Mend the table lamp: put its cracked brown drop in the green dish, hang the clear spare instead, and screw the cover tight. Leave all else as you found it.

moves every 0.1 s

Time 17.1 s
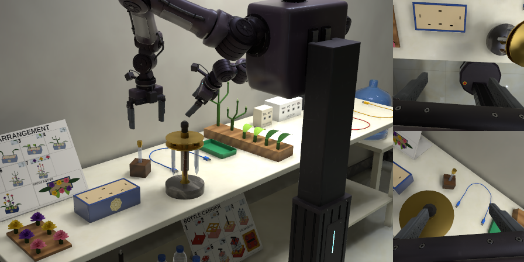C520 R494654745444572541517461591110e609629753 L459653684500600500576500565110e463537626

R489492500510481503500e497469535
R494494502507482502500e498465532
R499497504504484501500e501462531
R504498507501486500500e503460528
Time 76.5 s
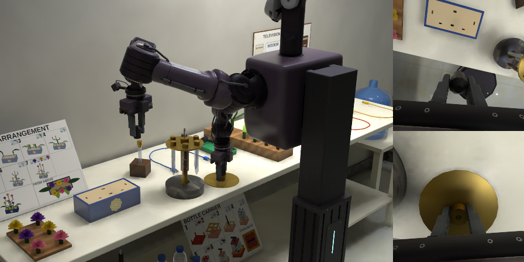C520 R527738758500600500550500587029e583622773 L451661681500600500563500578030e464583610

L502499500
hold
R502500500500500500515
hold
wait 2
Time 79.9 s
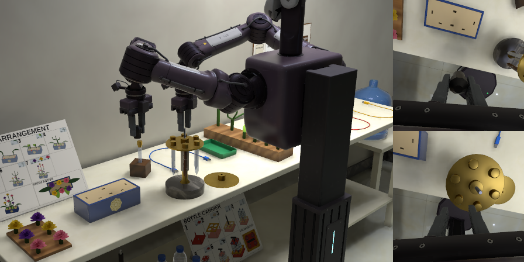C520 R490670721500600500550500587036e558580745 L451661682500600500563500578030e464582610

R502499499
hold
hold
R502505500
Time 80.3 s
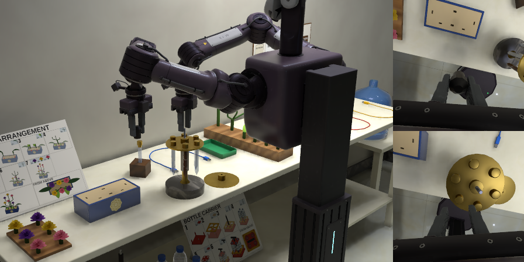C520 R490670721500600500550500587036e558580745 L451661681500600500563500578030e464583610

R502513500
R502523499
R502529499
R502527500
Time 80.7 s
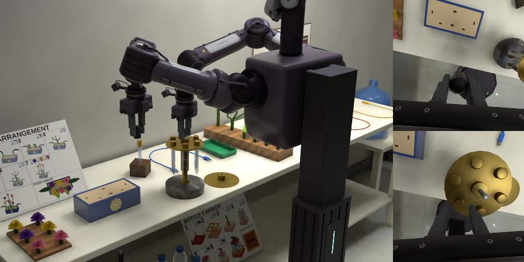C520 R490680721500600500550500587036e557586746 L451661681500600500563500578030e464582610

R502521500
R502516500
R502511500
R502506500
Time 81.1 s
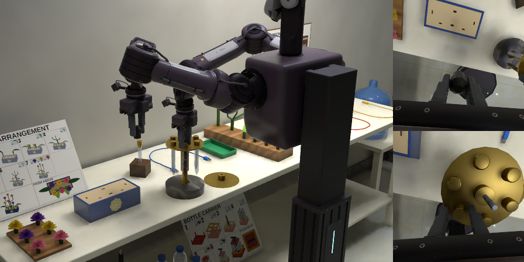C520 R490687721500600500550500587036e555590747 L451661681500600500563500578030e464582610

hold
hold
R501499500500500500482
hold
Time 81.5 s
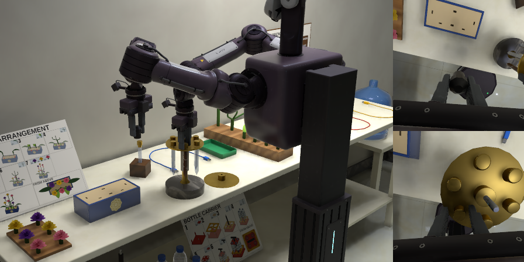C520 R490688721500600500550500587036e555591747 L451661681500600500563500578030e464583610

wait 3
R502499499
hold
R502499499500500500496
hold
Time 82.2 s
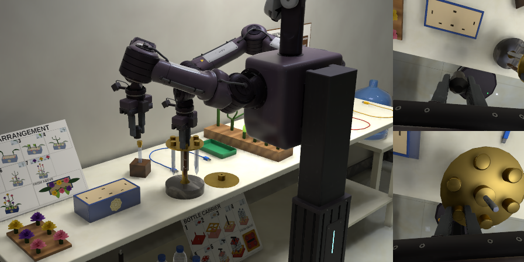C520 R490688721500600500550499587021e555591747 L451661681500600500563500578030e464583610

hold
R502493499
R502485499
R501473499
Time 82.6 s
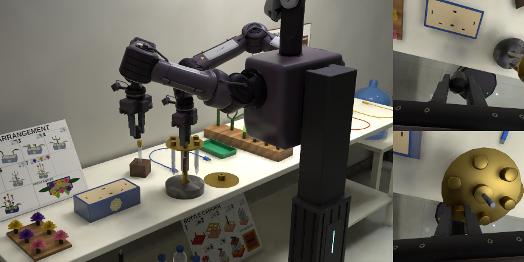C520 R490684721500600501550499587021e555589747 L451661682500600500563500578030e464583610

R501463500
R502454500
R501447500e509473493
R501447500e510467487
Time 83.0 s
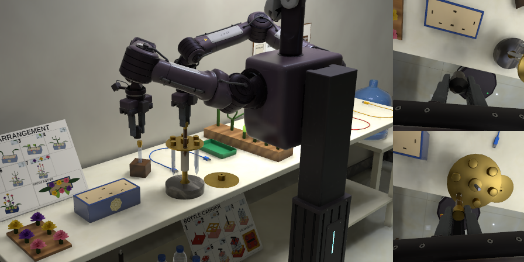C520 R490663720500600500549500587021e559579745 L451661681500600500563500578030e464583610

R502451501e510468485
R506462505e511477491
R511476511e514483499
R520489523e520485510
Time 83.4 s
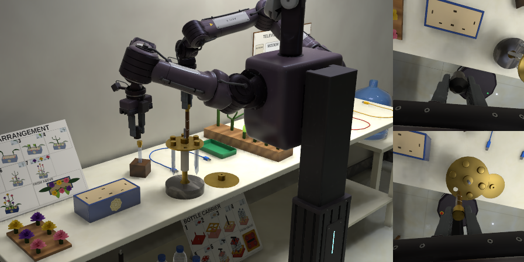C520 R493649724500600500549500587021e565568742 L451661681500600500563500578030e464583610

R525496535e524490519
R520500545e520498519
R510501551e511502512
R501501553500500500500e503504507
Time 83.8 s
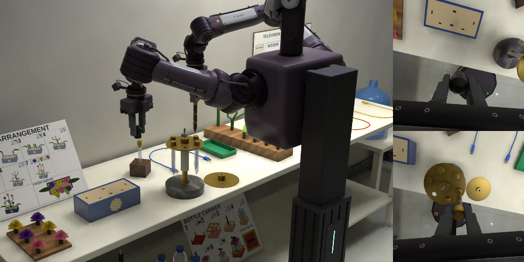C520 R499649745500600500550500587021e574565750 L451661682500600500563500578030e464583610

R498502553e498506504
R501505550501501501500e499508506
R506508547502502502500
R511514548503504504500
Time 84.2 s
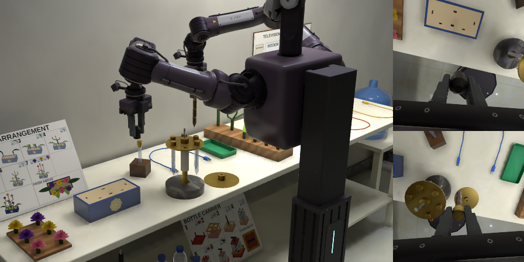C520 R499653767498600501551500586021e575568754 L450661681500600500562500578030e464583610

R515519549504506505500
R516520549505506505500
R516520549505506505500
R515520549504506505500e514522521
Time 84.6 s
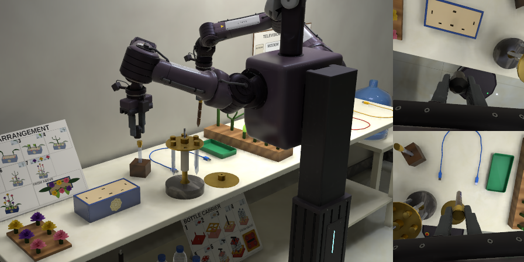C520 R505662789491599508559499581021e583574763 L451661682500600500563500578030e464583610

R516521549504506505500e513525521
R516521549504506505500e512523517
R516520549505506505500e511523515
R517520549505506505500e510527515
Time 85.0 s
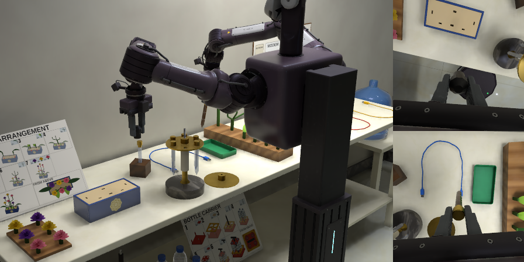C520 R511670808486598514565499576021e589584772 L451661682500600500563500578030e464583610

R516520549504506505500e507524511
R516521548504506505500
R516521548505506505500e502527508
R514523543505506505500
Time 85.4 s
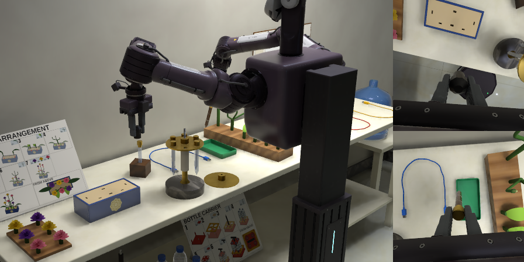C520 R518681832480595522573499568021e593594776 L451661681500600500563500578030e464583609

R513528536504505505500
R508532525505503505500
R504535515506501505500
R501529506505500505500
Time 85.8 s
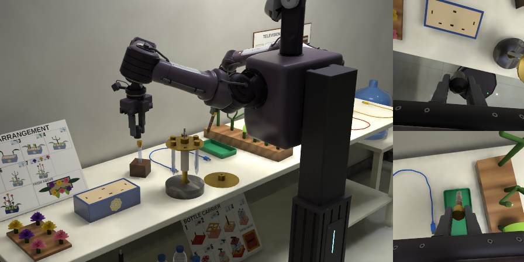C520 R520696843475592530576500565021e595605779 L451661682500600500563500578030e464583609

R500519501503500504500
R500508499502500502500
R500502498
hold
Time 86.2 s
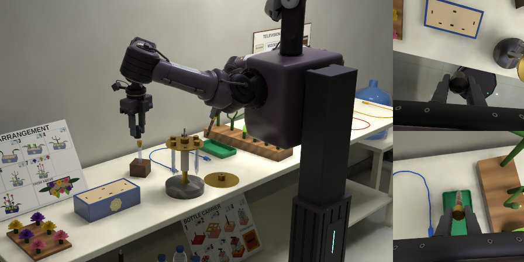C520 R520700843472591532576500565021e597608779 L451661681500600500563500578030e464583609

R501499498
hold
hold
R501499498
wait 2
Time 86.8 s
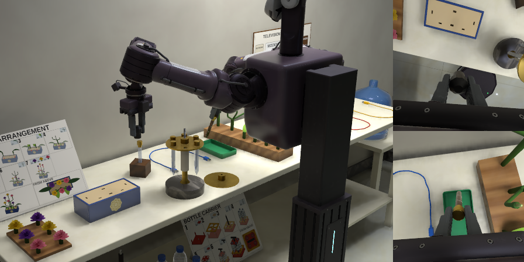C520 R520700843472591532576500565021e597608779 L451661682500600500563500578030e464583610

hold
R502504494500499500500
R502511490
R502518491500499500500e495508499
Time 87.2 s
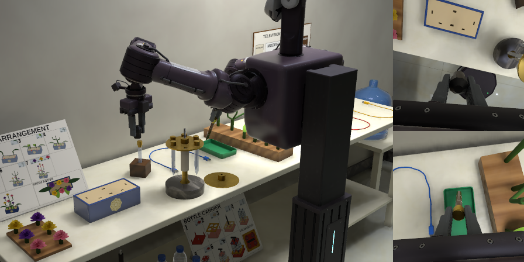C520 R520704840472591532575500566021e597609779 L451661681500600500563500578030e464583610

R502521495
R505520494
R509518490
R514517485500500500500
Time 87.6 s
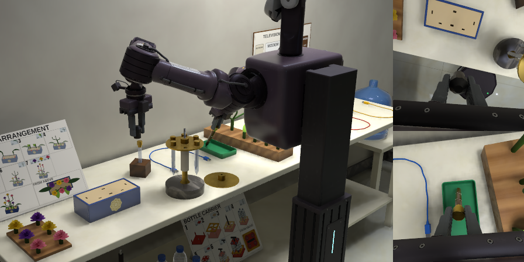C520 R522711838472591532575500567021e598612780 L451661682500600500563500578030e464583610

R518520481498500499500
R518523481497500498500
R516526483496500497500e498509499
R513529485496500496500
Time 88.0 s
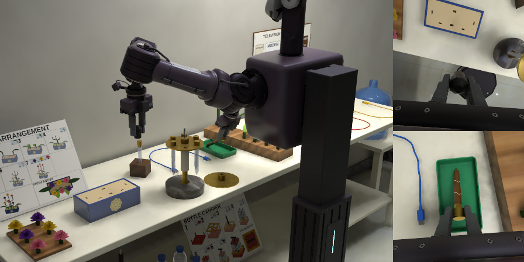C520 R530723829475593527575500567021e602615780 L451661682500600500563500578030e464583610

R510528488497500497500
R508524491497500497500
R505519495
R503515497498500499500
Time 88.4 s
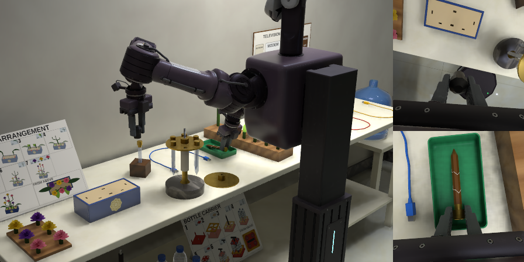C520 R532734826479595524575500567022e600621779 L451661682500600500563500578030e464583610

R503512497
R502506498
R502502499500500499500
hold
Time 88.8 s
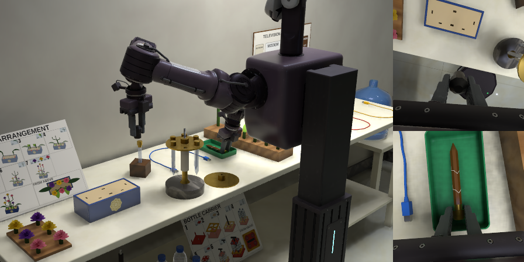C520 R532736826480595523575500567021e598624778 L451661681500600500563500578030e464583610

hold
R502501499500500500513
hold
hold
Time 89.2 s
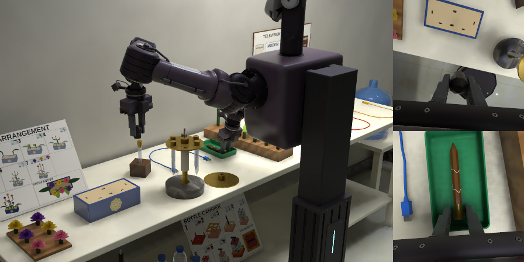C520 R533737826480595523575500567033e598624778 L451661681500600500563500578030e464583610

R501500500
R500497500
R501491500
R501483500500500500506
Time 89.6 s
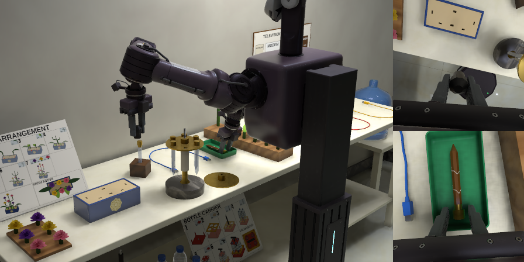C520 R532734826480595523575500567040e599623779 L451661682500600500563500578030e464583610

R501469499499500499500e503480503
R500458497497500498500e502473503
R500451495494500495500e495472501
R499448492491500493500e488473499
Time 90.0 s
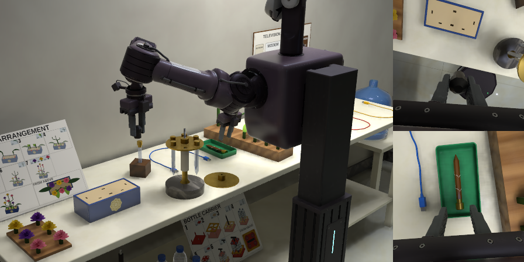C520 R532716825484597517575500567040e601612780 L451661682500600500563500578030e464583610

R497446491490500491500e478473495
R497448490490500490500
R493454487490497491500
R492464486491493492500
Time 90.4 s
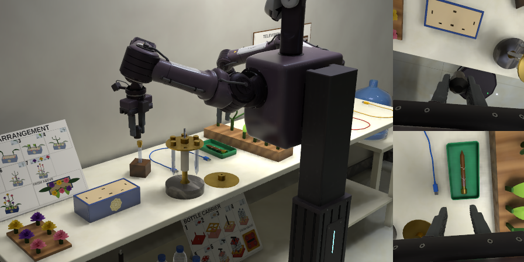C520 R530695820497600503572500569040e592601777 L451661681500600500563500578030e464583610

R492474487495489495500
R493484489498487498500
R494492490500486500500
R493495490500486500500
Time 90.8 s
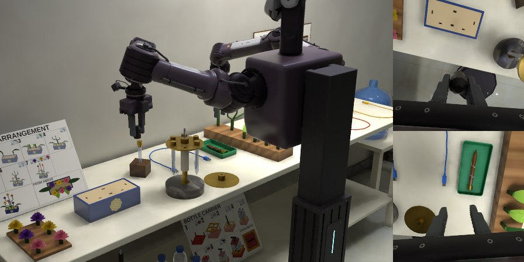C520 R526689816500600500557500582040e586597774 L451661681500600500563500578030e464583610

R495497493500490500500
R497499495500493500500
R500500497
R501500498
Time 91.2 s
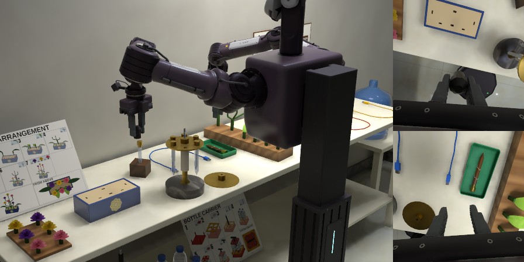C520 R524689814500600500550499587040e584596774 L451661681500600500563500578030e464583610

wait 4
R502500499
hold
R503500500
hold
hold
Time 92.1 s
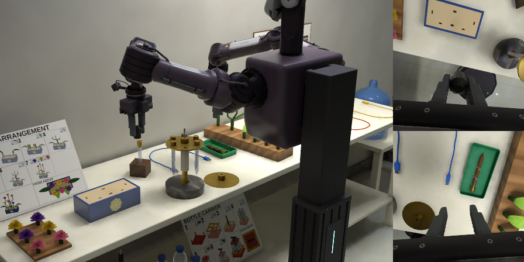C520 R524689814500600500550499587040e584596774 L451661681500600500563500578030e464583610

B500500501
B502500507
B504499520
B507498535
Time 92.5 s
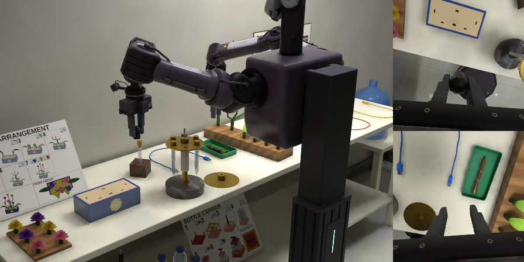C520 R520689813500600500547500588040e581596774 L450661679500600500560500580030e465582607

B510498547
B512498557
B514497565
R501499498 B515497570
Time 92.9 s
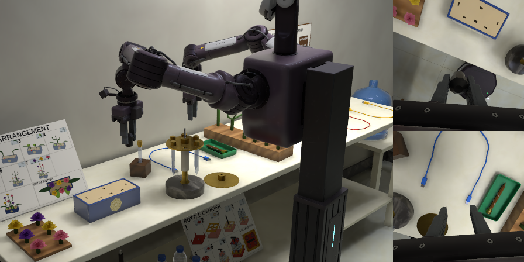C520 R492689805500600500532500595040e559597777 L445661660500600500546500589030e472583592

B515497572
B514497571
B514497567
B513498560
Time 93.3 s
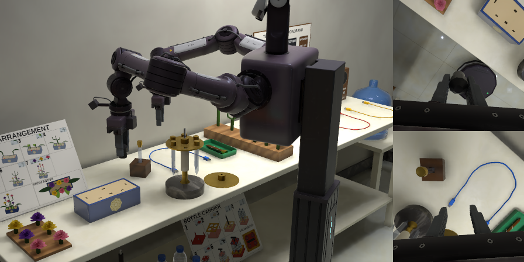C520 R458689787500600500511499599040e530596774 L444661636500600500526500597030e485583575

B510498550
B507498538
B505499525
B503500511
